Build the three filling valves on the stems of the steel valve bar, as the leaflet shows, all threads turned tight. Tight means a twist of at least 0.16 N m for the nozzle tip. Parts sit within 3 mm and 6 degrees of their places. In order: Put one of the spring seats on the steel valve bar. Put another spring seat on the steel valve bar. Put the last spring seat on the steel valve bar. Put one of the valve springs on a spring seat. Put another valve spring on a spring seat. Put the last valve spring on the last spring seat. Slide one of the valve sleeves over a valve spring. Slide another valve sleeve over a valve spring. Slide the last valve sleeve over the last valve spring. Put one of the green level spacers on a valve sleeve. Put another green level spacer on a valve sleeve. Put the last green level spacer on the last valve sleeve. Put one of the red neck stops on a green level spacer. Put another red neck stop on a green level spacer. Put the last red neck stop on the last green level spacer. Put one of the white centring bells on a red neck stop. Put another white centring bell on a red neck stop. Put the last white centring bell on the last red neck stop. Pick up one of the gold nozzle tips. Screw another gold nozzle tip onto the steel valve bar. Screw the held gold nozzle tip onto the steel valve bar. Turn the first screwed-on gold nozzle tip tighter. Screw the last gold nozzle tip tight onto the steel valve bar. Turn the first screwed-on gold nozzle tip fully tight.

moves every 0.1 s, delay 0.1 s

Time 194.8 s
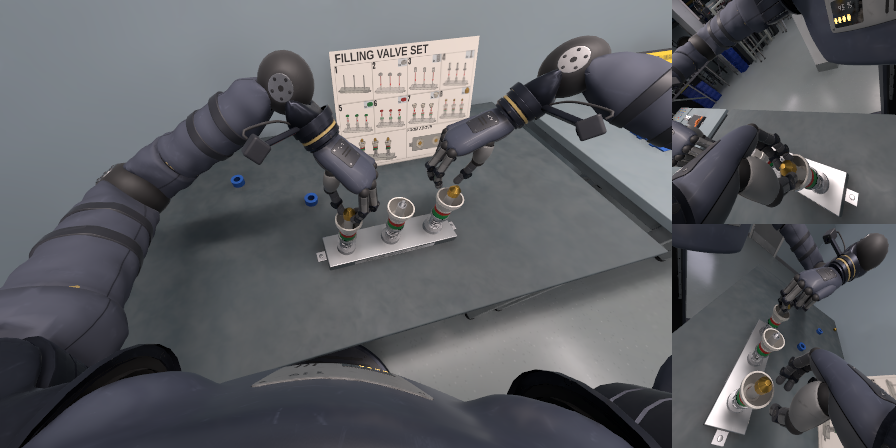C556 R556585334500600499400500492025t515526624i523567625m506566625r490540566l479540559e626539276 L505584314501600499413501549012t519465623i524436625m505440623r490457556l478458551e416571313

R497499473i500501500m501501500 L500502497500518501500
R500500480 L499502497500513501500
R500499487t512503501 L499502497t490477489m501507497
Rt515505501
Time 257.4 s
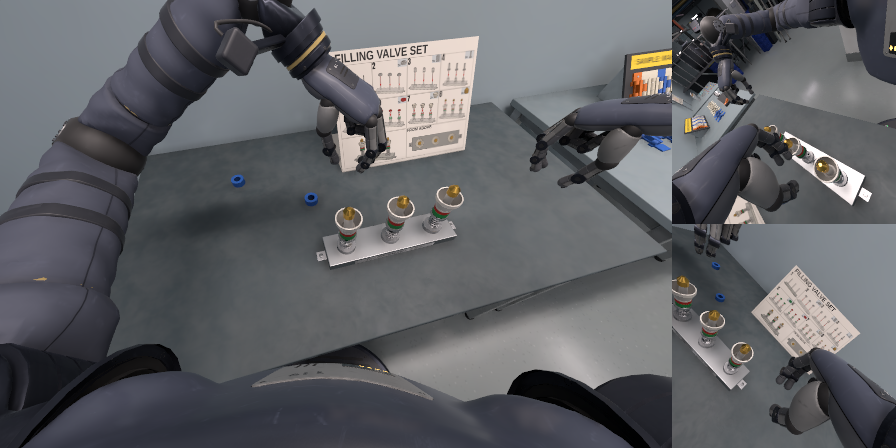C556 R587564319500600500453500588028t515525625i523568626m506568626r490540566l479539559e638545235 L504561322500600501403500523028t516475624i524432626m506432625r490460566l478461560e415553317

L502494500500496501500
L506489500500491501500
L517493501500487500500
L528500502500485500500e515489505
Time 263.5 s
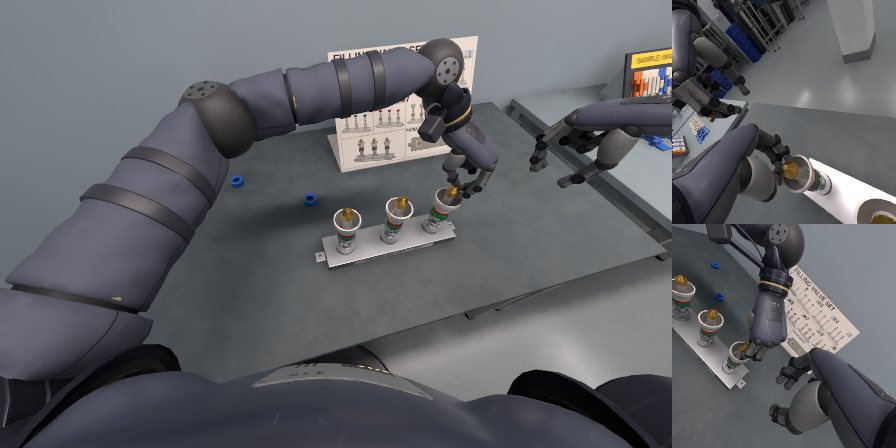C556 R587564319500600500453500588028t515525625i523568626m506568626r490540566l479539559e637544235 L558585328502600500407502536000t503449616i524441624m506445623r490457556l478458551e459544320

R496498499 L493500499t514488495i497513495m499512494
L493497500t513488495m499513494
L494493499t513487495i497514495m499514493
L495489499m498515493
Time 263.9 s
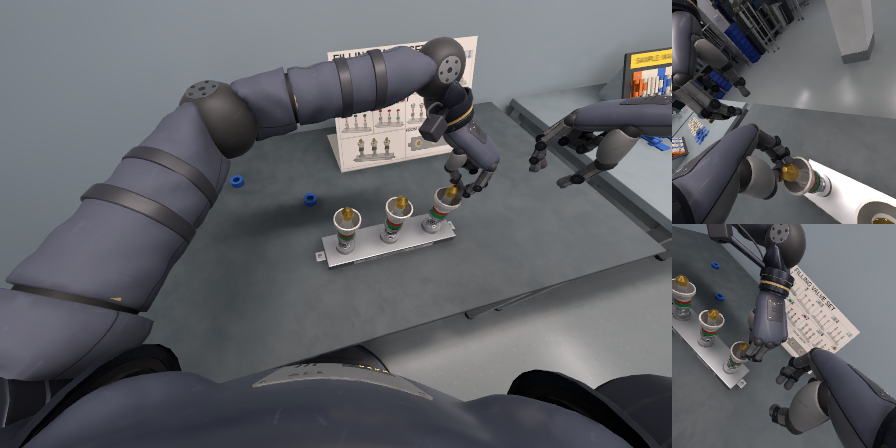C556 R587564319500600500453500588028t515525625i523568626m506568626r490540566l479539559e637544235 L559585328501600500407501537000t505447617i524442625m508443625r490457556l478458551e460544320

L494485499500500501500t513487494i497515494m497516492
L494485500t512487494i498515494m498516492e500486499
L496487502500499501500e498484498
L499492502500496500500t509495498i501499500m500510494r500501502l500501501e496487499
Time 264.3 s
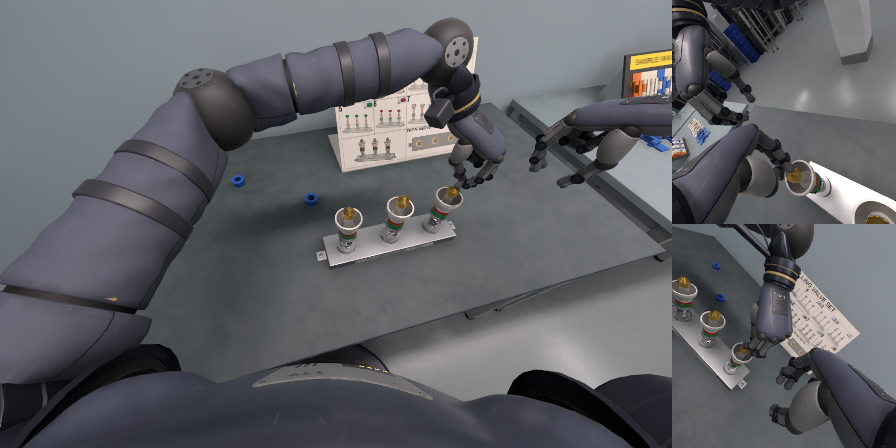C556 R587564319501600500453500588028t515525625i523568626m506568626r490540566l479539559e639545235 L558578328500600500407500537000t509446618i521456619m509443626r490457556l478458551e461538320

L501495500500492500500t505514504i502486504m497499497r500501504l500501503e495491500
R501500499 L501497499500489500500t503526506i503481505m497492499r500504507l501503506e492492500
L499498500500487500500t503527507i501485504m499491500r500502507l501502507
L498499500500484500500t503517504i501488502m500492501r500501505
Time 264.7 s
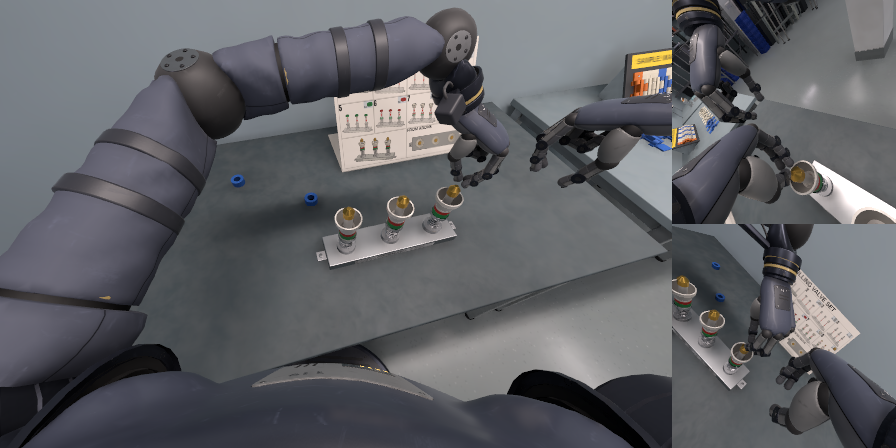C556 R587564319500600500453500588028t515525625i523568626m506568626r490540566l479539559e638545235 L558577328500600500403500525009t512463622i524441624m506438624r490460562l479461556e459535320

L499500500500483500500r500499503
L500500500500482500500r500500502
L500500500500481500500
L500500500500481500500e498476494
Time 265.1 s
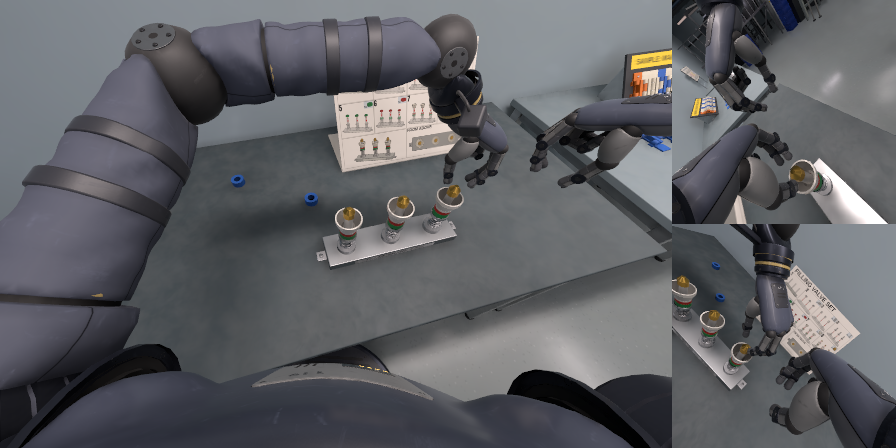C556 R587564319501600500453500588028t515525625i523568626m506568626r490540566l479539559e638544235 L558577328500600500400500499026t515474625i524432625m506432625r490460566l479461559e455530319

L500502500500481500500
L500504500500480500500e502482494
L500506499500480500500e503495498
L500508499500481500500e503504501
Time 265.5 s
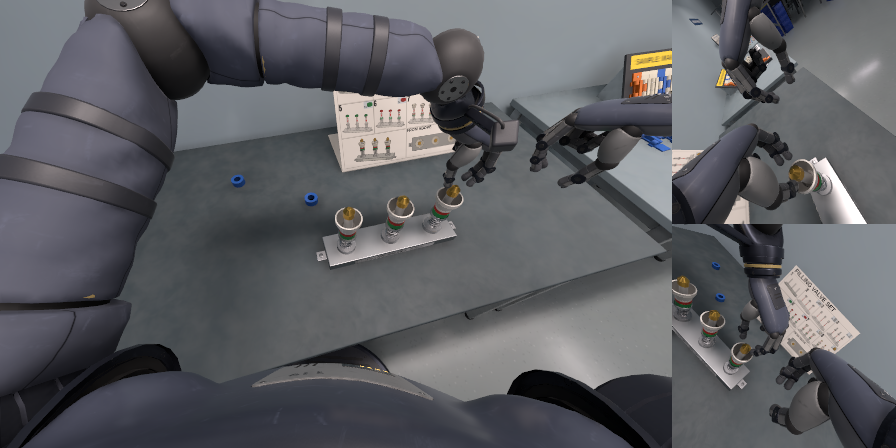C556 R587564319501600500453500588028t515525625i523568626m506568626r490540566l479539559e638545235 L558579328500600500406500466027t515474625i524432625m506432625r490460566l479461559e455521317

L500510500500481500500e505511503
L500509500500481500500e506515504
L500509499500480500500t500498500i500499500e508518504
L500507500500480500500t500499500i500501500m500502500e509518503
